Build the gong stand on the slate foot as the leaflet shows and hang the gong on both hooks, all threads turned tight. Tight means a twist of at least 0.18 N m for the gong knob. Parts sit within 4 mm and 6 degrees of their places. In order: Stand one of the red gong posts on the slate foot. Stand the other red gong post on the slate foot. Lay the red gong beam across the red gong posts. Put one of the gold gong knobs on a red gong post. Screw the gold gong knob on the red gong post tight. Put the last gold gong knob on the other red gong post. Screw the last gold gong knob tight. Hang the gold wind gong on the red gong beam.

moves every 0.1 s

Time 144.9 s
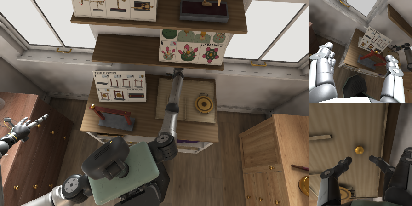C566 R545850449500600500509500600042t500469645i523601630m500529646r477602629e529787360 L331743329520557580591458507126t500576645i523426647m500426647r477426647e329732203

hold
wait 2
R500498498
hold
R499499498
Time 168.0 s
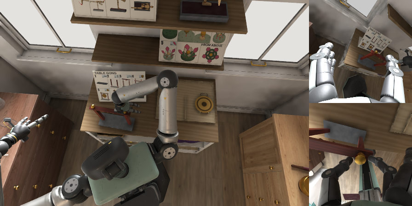C566 R448791359500600500597500524038t500472645i523602629m500527647r477603629e515682356 L331743329520557580591458507126t500576645i523426647m500426647r477426647e329732203

R502499500501446500500
R501499500500447500500e499500500
R502500499500447500500
R502500500500450500500t500502500m500497500
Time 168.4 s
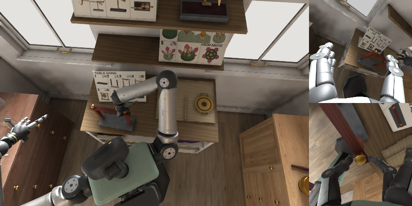C566 R448791359501600500551500586037t500472645i523602629m500527647r477603629e515681355 L331743329520557580591458507126t500576645i523426647m500426647r477426647e329732203

R501499500500468500500t500506500m500494500
R501499499
Rt500506500m500494500
R502500499500500501500t500506500m500494500
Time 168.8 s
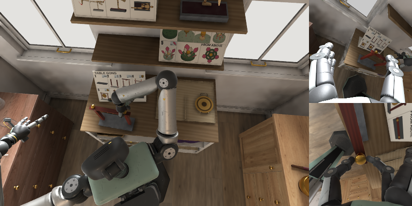C566 R448791359501600500535500594026t500477645i523602629m500521647r477603629e514681355 L331743329520557580591458507126t500576645i523426647m500426647r477426647e329732203

Rt500505498i500500501m500492497
Rt500516494i500497503m500475489r500497502
Rt500525488i500494505m500462479r500494505
R501499500500504500500t500526487i500494505m500462478r500494505
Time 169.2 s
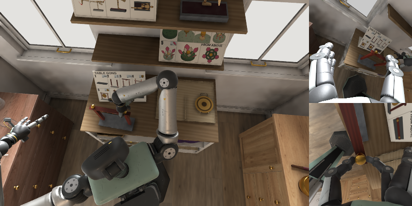C566 R448792359500600500535500594022t500479645i523599632m500519646r477599632e515681355 L331743329520557580591458507126t500576645i523426647m500426647r477426647e329732203

R501499500500522500500t500528486i500494505m500460476r500494505
R501499499500542500500i500494505m500459476r500494505
R502498499500551500500t500528486i500493505m500458475r500493505e501506506
R502498499500554500500i500493505r500493505
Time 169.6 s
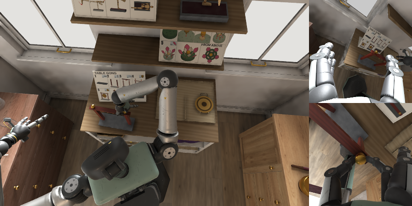C566 R448792359501600500583499556021t500480644i523591638m500519646r477591638e515683357 L331743329520557580591458507126t500576645i523426647m500426647r477426647e329732203

R501499499500554500500i500494504r500496503
R501499499500554501500i500494503r500496502e502508505
R501499499500553501500i500496502r500499501
R502499499500553500500i500497502
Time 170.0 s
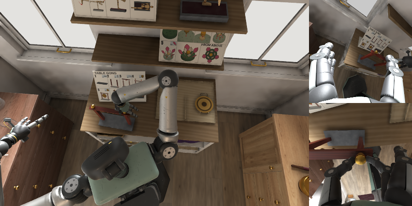C566 R448792359500600500598500479021t500480644i523585642m500519646r477588641e517686359 L331743329520557580591458507126t500576645i523426647m500426647r477426647e329732203

R502499500500553500500i500495502r500498501e501507506
R502499500500554501500i500496502r500499500
R502498499500553501500e501506504
R502498499500553500500i500497501r500498501
